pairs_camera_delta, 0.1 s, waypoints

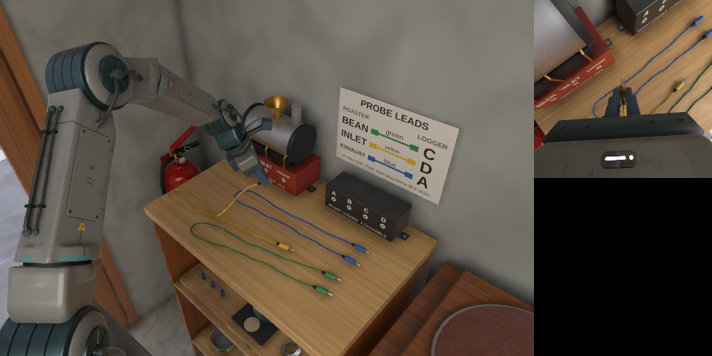R -8 2 1076, 46 62 63, 26 59 -77, 10. Base. Camera 1629, -5 -78 -63

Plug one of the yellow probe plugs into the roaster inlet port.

position x=-20 y=-16 z=+26 rotation rx=-0.7 ry=-10.2 rz=-8.2 grip=-10 | base forward=+0 left=+0 turn_left=+0.0
